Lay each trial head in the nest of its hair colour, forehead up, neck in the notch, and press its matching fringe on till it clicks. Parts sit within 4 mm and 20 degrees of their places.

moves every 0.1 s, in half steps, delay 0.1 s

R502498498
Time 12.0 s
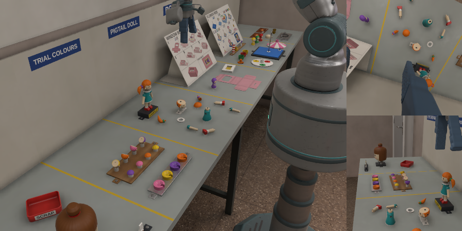C530 R514614599500600500455500411090e578501545

B500504500
B500515500
R500496494 B500530500
B500543500
B500554500
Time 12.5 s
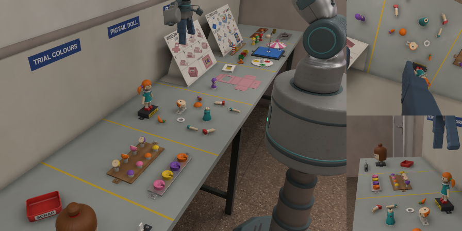C530 R511614592500600500455500411090e575501540

B500561500
B500563500
B500561500
B500555500
B500545500
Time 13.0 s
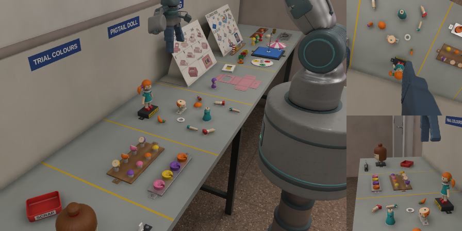C530 R497614563500600500455500411090e562501513

B500532500
B500517500
hold
hold
hold
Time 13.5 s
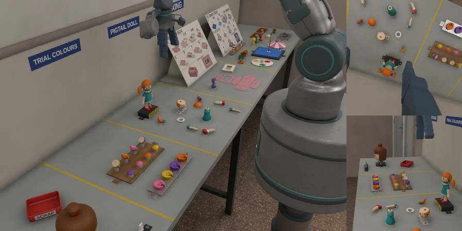C530 R492614554501600500455500411090e556501500

hold
hold
R502502496
R502512498e496518504
R502526498e496534502
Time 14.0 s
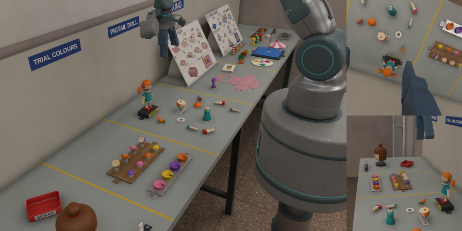C530 R493614554500600500455500411090e556501501

R502538498e496548502
R502548498e494552504
R502554498e492554506
R500550498e494552504
R500546498e496550504
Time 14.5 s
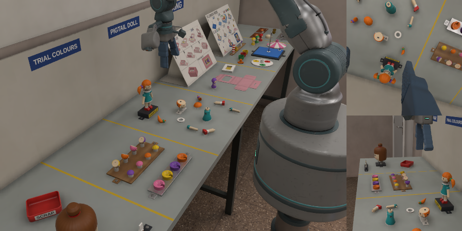C530 R493627554501600500455500411090e555511501

R502538498e496546502
R502538496e496544502
R502536498e496544502
R500538498e496546502
R500538498e496546502
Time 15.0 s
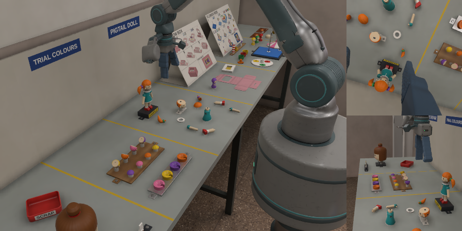C530 R493638554500600500455500411090e555522501

R502540496e496546502
R502538498e496546502
R502534498e498546502
R500524498e500540500
R502512498e500526500
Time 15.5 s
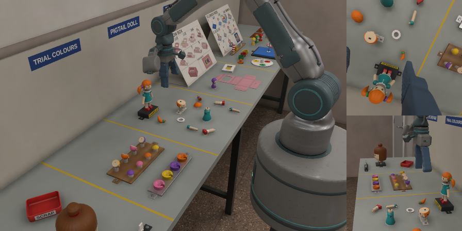C530 R493648554500600500455500411090e555533501

hold
R502496498
hold
hold
R485506474506514498500
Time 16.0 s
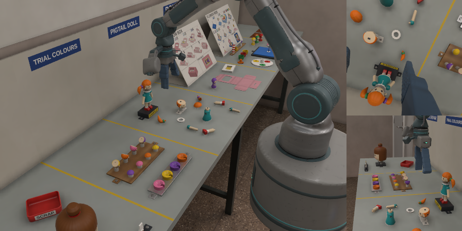C530 R493649554500600500455500411090e556536500

R468512447512528498500
R452516424518536499500
R448516418520542501487
R445520410524548501500
R439524404526552503475
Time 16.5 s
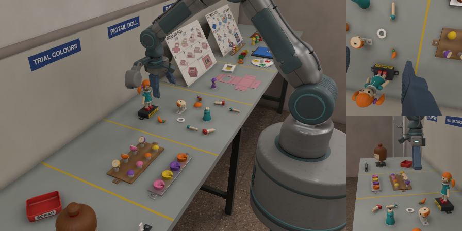C530 R483653539503599513432511428090e551535492

R437526400526554507500
R437526400528554511487
R439526402528554513500
R439526402528552515489
R439526404527552517500
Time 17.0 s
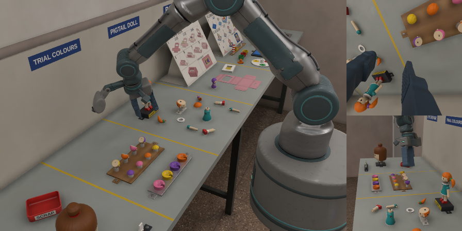C530 R466660513508594534406518471049e537541476

R441528404529550519495
R443530404529550521500
R445532406531548523500
R447534410529544525500
R452536418527538523500
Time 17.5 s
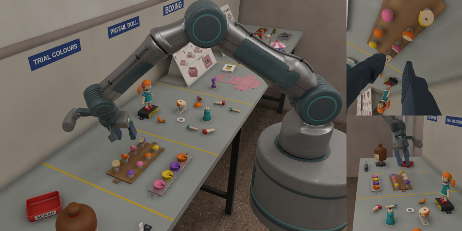C530 R451668488512583554402503518037e522556457

R458536429517524517500
R466538439508510508500
R477538457
R487538472
R494524488
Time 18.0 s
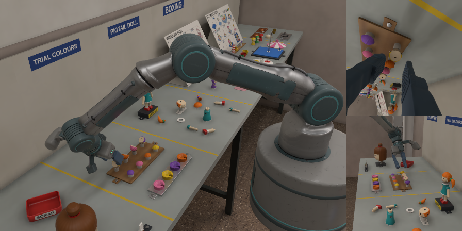C530 R441678472513578561406491533037e513574445

hold
hold
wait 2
R502498500
R506502504
R514510512500498500500
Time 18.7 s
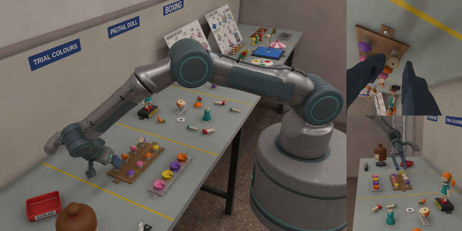C530 R441680471513579560406490532037e512578444

R517516519500496500500
R515518518500496500500
R512516514500496500500
R510510508
R508504502500500502497
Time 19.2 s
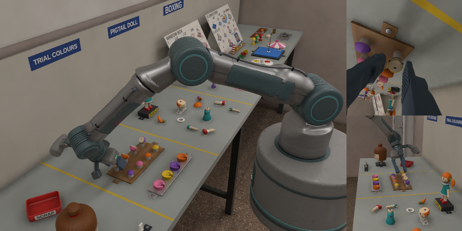C530 R443685475511578561405491530037e512577445

R508498500
R506496500500500500493
hold
hold
hold
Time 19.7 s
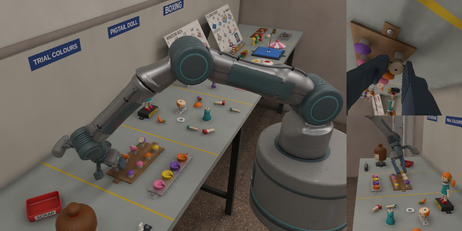C530 R444686475511578561405490529030e512576445

R504498500500500500494
hold
hold
hold
R504494500
R504490500
